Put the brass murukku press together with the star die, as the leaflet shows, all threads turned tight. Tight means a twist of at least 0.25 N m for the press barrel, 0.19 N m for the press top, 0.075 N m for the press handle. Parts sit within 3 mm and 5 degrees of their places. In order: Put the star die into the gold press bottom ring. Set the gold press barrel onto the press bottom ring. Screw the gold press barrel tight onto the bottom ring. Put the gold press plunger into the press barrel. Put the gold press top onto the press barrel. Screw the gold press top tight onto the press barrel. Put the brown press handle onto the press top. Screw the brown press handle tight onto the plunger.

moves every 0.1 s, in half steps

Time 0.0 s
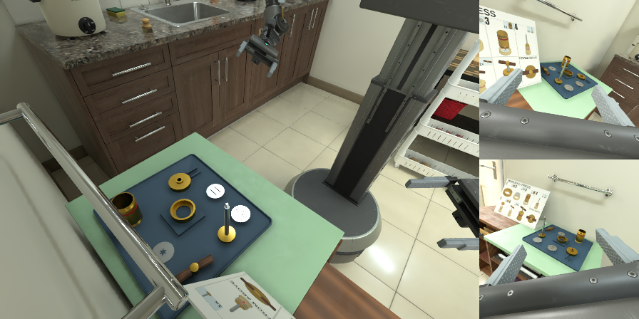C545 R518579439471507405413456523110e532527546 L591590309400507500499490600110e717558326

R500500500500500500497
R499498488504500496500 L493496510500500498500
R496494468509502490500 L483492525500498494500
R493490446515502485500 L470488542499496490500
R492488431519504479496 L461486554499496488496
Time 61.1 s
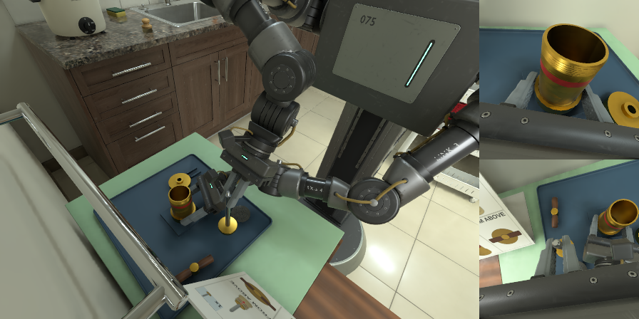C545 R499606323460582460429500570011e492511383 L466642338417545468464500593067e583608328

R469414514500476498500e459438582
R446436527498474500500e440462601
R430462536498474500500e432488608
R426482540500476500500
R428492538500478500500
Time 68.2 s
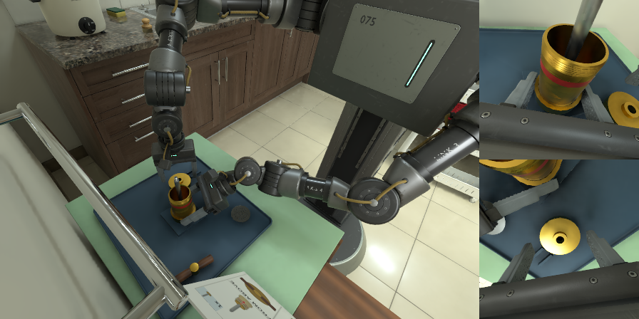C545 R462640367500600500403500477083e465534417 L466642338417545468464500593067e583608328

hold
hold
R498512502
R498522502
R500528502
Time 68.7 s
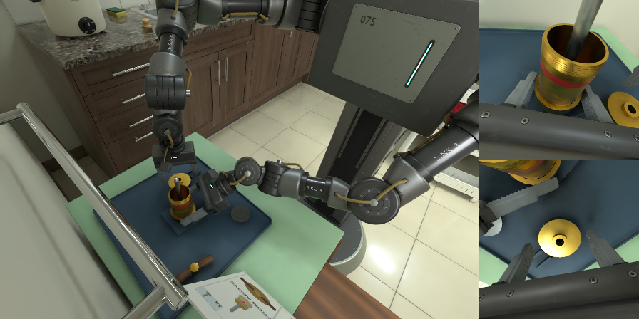C545 R461642367500600500403500477083e465536417 L466642338417545468464500593067e583608328

R500526500500502500500e498526500
R500522502e496526502
R498516502e498522504
R500510500e498514500
Re500506500
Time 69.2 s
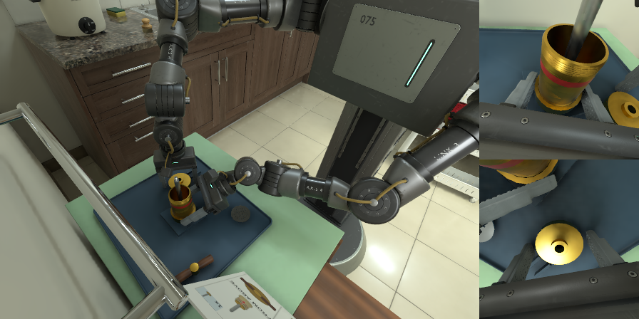C545 R461647367500600500403500478083e465541417 L466642338417545468464500593067e583608328

hold
hold
hold
R500500500500500500473
hold
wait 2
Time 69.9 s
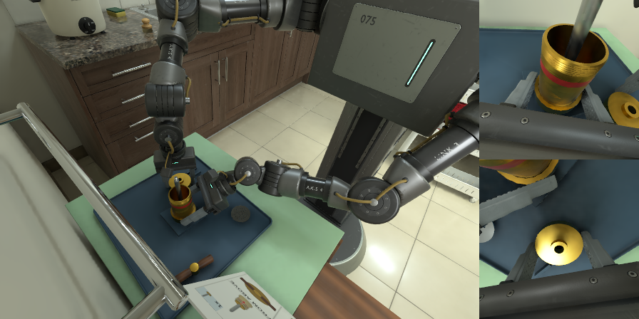C545 R461647367500600500403500478068e465541417 L466642338417545468464500593067e583608328

hold
hold
R500490500500496500500
R500472500500488500500
R500448500500480500500
R500432500500476500500
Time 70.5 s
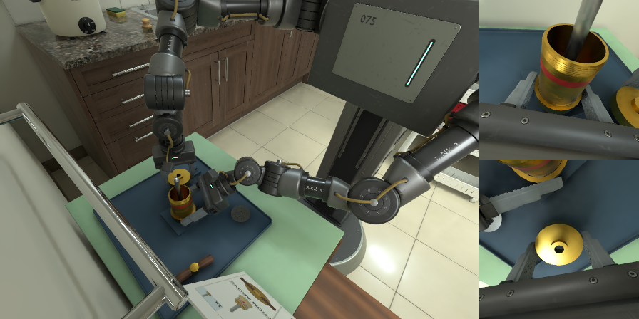C545 R461640367499600500405499468068e465537418 L466642338417545468464500593067e583608328

R500418500500470500500
R500408500502466500500
R500398500502460498500
R500394500502458498500
R503396490500456500500
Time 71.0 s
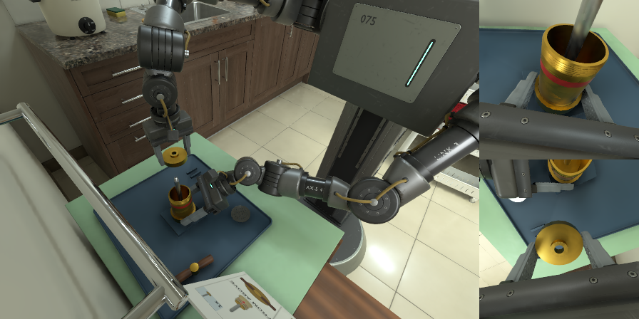C545 R461616367500600500420500439068e466521422 L466642338417545468464500593067e582608328

R508404472500452500500
R513426453500450500500
R518454433500454500500
R520478427500460500500
R520492427500464500500
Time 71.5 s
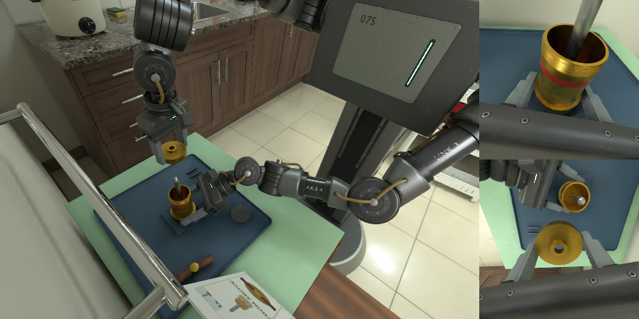C545 R465603353500600500450500414068e472510412 L466642338417545468464500593067e582608328

R518498435500470500500
R517500443500474500500
R515500451500478500500
R510500458500480500500
R508502470500486500500
